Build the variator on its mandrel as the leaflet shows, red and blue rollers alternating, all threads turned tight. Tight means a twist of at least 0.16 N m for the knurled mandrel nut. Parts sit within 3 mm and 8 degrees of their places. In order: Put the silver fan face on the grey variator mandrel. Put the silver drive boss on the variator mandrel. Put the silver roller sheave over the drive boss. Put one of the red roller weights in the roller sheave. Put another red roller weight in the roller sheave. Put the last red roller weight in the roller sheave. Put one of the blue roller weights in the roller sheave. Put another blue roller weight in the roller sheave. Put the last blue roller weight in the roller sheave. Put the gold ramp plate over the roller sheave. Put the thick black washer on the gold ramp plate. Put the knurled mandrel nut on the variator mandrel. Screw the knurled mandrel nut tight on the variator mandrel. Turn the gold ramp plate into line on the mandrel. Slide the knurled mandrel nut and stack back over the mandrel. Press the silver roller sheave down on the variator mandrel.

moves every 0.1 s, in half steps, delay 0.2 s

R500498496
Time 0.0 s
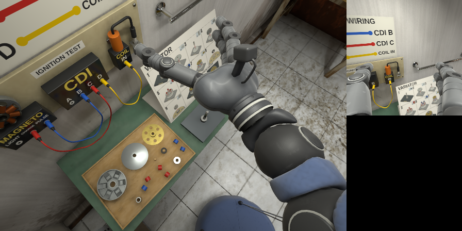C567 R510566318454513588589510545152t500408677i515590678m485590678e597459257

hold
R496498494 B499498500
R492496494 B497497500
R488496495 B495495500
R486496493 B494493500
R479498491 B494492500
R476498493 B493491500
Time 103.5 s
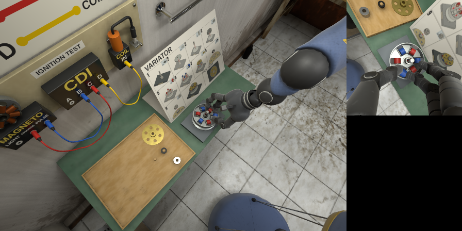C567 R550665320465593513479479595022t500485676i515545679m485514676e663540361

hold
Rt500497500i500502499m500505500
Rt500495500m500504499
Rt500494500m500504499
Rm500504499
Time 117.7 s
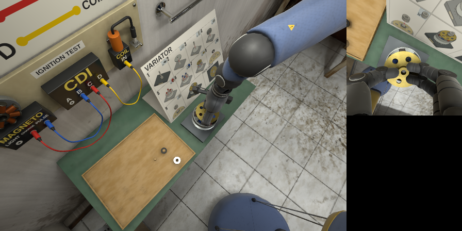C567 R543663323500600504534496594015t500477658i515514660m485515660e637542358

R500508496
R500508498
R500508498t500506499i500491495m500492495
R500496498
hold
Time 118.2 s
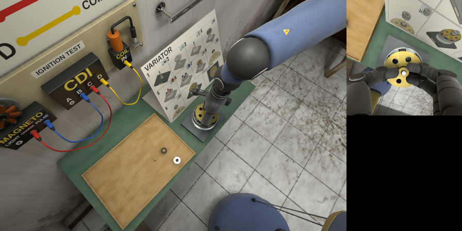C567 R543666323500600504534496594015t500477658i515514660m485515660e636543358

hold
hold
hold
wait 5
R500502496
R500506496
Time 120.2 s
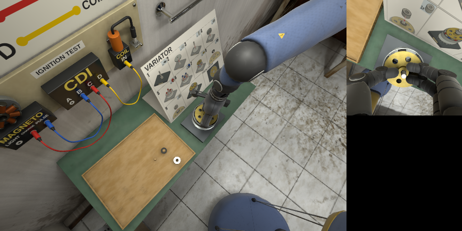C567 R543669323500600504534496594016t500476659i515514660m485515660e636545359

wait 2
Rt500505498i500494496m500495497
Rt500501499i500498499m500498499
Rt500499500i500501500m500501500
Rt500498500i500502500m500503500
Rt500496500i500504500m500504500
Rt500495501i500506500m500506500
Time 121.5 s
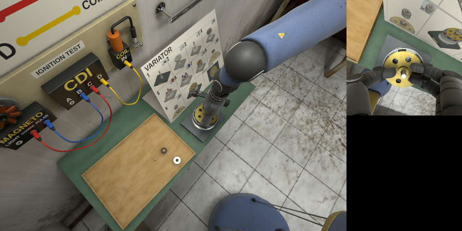C567 R543669323500600504534496594030t500470659i515523660m485523660e636545358

R502498496
Rt500501500
hold
hold
Rt500501500
R500494498t500500501i500501499m500501500
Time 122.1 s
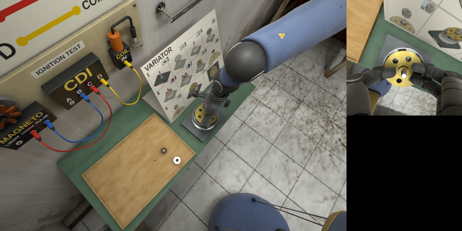C567 R543669323500600504534496594032t500471658i515524660m485525660e636545359

R500476498t500499500
R498456496502500504500t500501500i500501500
R491446486507502518500t500502500
R478452473512502531500
R455472454514502543500
R434496438515502549500t500501500e498520506
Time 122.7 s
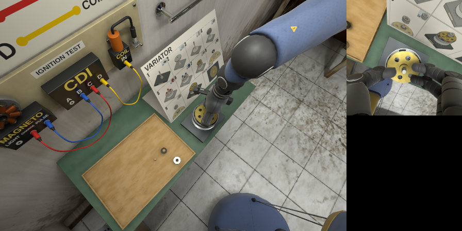C567 R542662323495600507535496593032t500471659i515525660m485525660e640542358

R416510425512500541500e454520497
R407516419505500526500e413520483
R401526416498498504500e382518469
R405534423491496484500e369516455
R412538431486494467500
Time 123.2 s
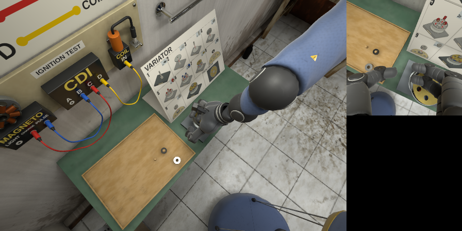C567 R523660307462591518538498593030t500473659i515526660m485525660e631544357

R427534444484494457500
R445526457484496461500
R460518468488498469500
R475512479491498478500
R485506485495498488500
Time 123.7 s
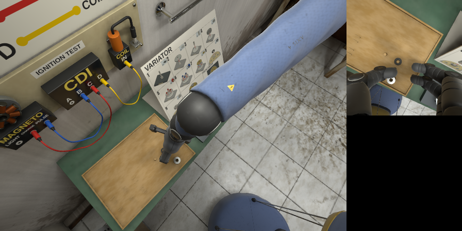C567 R502670291489599505534499594030t500473659i515526660m485525660e597547342

hold
R498498496
R500498498500500500500
hold
hold
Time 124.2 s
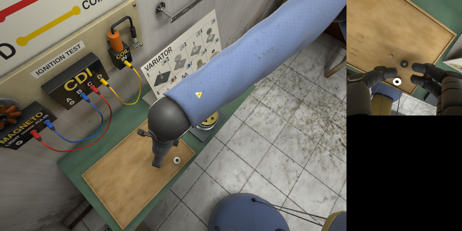C567 R498672288499600501532500595030t500473659i515526660m485525660e588549336

R500514498
R500532498
R500546498
R500548496
R500538498
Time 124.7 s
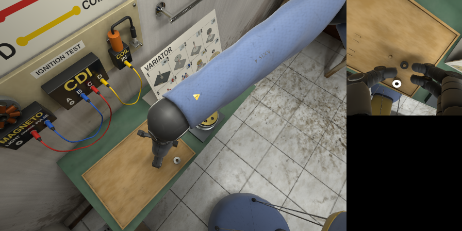C567 R498676288500600500532500595030t500473659i515526660m485525660e587551336

R500522498
R502510496
hold
hold
hold
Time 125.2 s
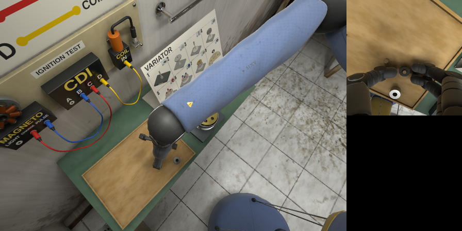C567 R498685288500600500532500595030t500473659i515526660m485525660e585557337

Rt500505500i500495500m500495500
hold
Ri500495500m500495500
Rt500503500i500495500m500495500
Rt500503500i500495500m500495500
Ri500495500m500495500
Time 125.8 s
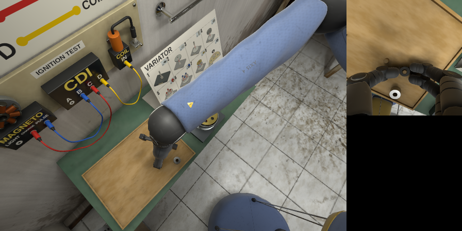C567 R498685288500600500532500595021t500478659i515521660m485521660e585557337

Rt500504500i500495500m500495500
Rt500499500i500495500m500499500
R500498498t500500499i500499499
Rt500502498i500499499m500498499
Rt500503498
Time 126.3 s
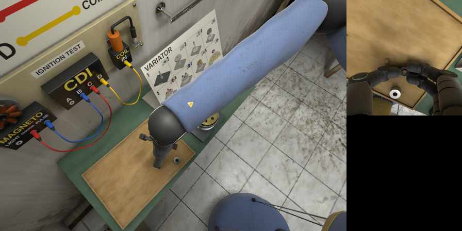C567 R498684288500600500532500595013t500480659i515515661m485516660e585557337

Rt500504499i500498499m500497499
hold
hold
R500476498e502484496
R504452500500502500500
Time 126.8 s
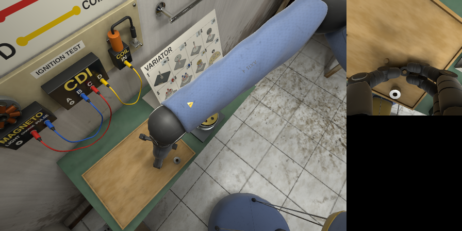C567 R498685288500600500532500595012t500480659i515515660m485515660e585557337

R521422509500516500500
R541406524500530500500
R566406540500536500500
R585420551500538498500
R598440561500540498500e603474550
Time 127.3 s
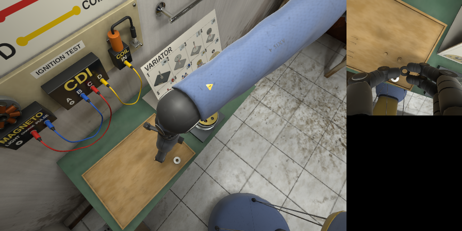C567 R504667292499600501546500589012t500480659i515515660m485515660e593548339

R606460566500540498500e611476548
R608484566500536498500e610468538
R606500564500530498500e608480534
R591506555500520498500e594502533
R575512544500510498500e576516528
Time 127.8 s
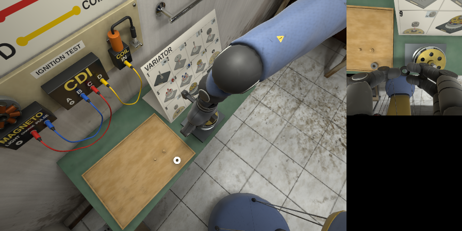C567 R532657309499600501574500568012t500480659i515515660m485515660e622539352

R550510529
R529506516
hold
R504498498500500498500
hold
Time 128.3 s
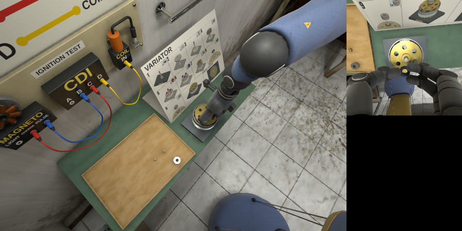C567 R547659318499600500578500562012t500480659i515515660m485515660e641540358

R502498498
hold
hold
hold
R489500511
R477502525
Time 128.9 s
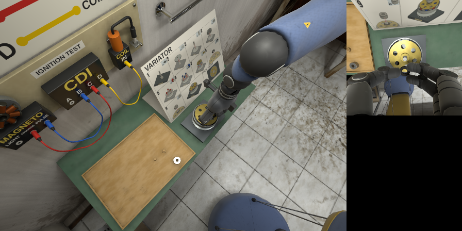C567 R547659318500600500578500562012t500480659i515515660m485515660e641540358

R479508523
R489512513
R494508504
hold
hold
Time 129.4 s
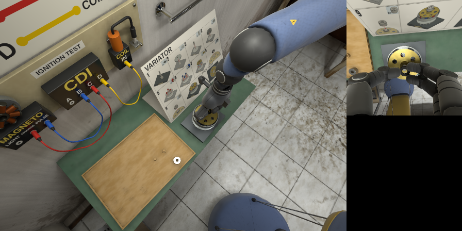C567 R543662323500600500578500562012t500480659i515515660m485515660e639542358

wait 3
R500498496
hold
hold
R500500496
R500504496
R500506496
